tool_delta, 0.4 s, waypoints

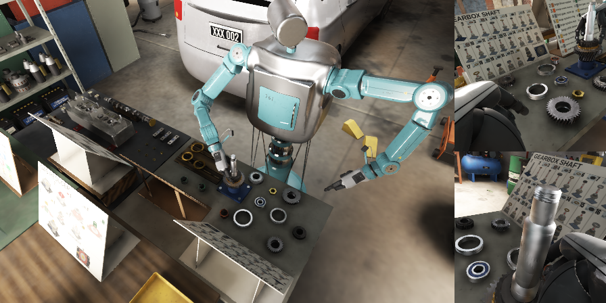R -14 983 758, 50 87 -5, -9 0 -100, 41, tips 14 9 124, 15 84 125, 6 45 63. L 426 975 691, -35 84 42, 77 0 64, 68, tips 15 10 124, 16 -102 125, 7 -44 74. Base. Camera 1105, -3 74 68, 100 4 0

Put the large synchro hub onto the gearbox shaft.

R500500502500500500502t500499500i500502500m500500500 L500500500500500500499t500500500i500500500m500500501 B500500500
